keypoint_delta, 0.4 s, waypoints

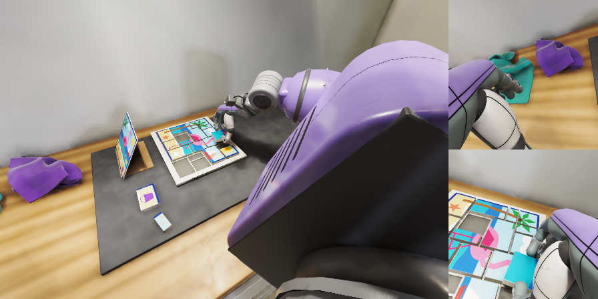R -16 356 490, -31 95 -11, -38 -2 93, 24, tips 16 20 106, 16 74 107, 7 44 64, -11 42 57. L -305 198 122, 0 100 0, 87 0 -49, 96, tips 15 12 123, 21 -106 124, 4 -106 125, -13 -107 122. Base. Head -61 40. Camera 403, 0 64 77, 100 0 0

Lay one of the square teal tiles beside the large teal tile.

R397501521499499508504499477t500504499i500497499m500500501r500500500 L500500500500500500500500500
